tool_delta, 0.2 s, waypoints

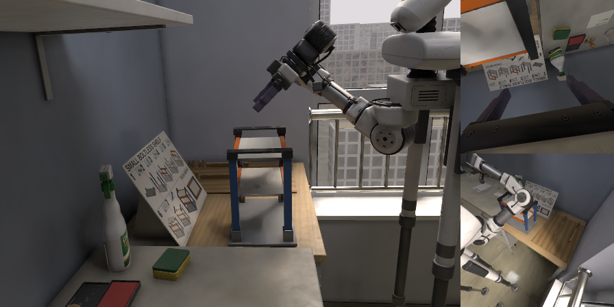R 67 161 999, -71 71 4, -7 -1 -100, 110. Base. Camera 579, -1 28 96, 100 5 0

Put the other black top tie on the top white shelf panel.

done
